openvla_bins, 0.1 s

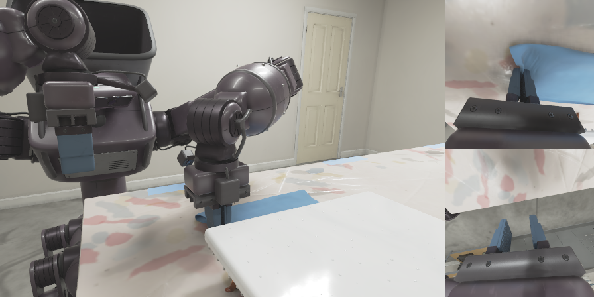R -201 18 377, 5 99 13, 46 9 -88, 36. L -8 127 457, 2 97 25, 90 -13 42, 5. Camera 1147, 1 -97 -24

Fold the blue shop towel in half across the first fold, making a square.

128 128 128 128 128 128 97 130 128 128 128 127 127 11
